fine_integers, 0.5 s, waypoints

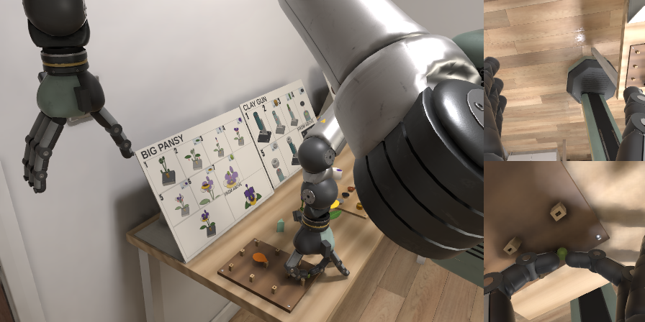R 388 -67 15, -1 0 -100, -34 -94 1, 5, tips 0 -14 129, 23 90 139, 0 8 130, -23 89 140. L 562 342 379, 0 0 -100, 0 -100 0, 126, tips 0 76 145, 23 -74 147, 0 -74 147, -23 -74 147. Base. Camera -13 533 667, 65 -61 -45, -67 -74 3
38826,-6747,1497,30884,-5473,-93,458,0,-1379,12858,2303,9002,13926,0,849,12988,-2303,8902,13993,56206,34183,37911,-31409,-4,1,12610,0,7575,14486,2303,-7409,14653,0,-7409,14653,-2303,-7409,14653,0,0,0

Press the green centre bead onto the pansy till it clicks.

38822,-6734,4493,30881,-5476,-95,0,0,-1148,12746,2303,9412,13552,0,552,12874,-2303,9432,13565,56209,34164,37915,-31405,-4,12,12610,0,7576,14485,2303,-7410,14652,0,-7410,14652,-2303,-7410,14652,2,11,4
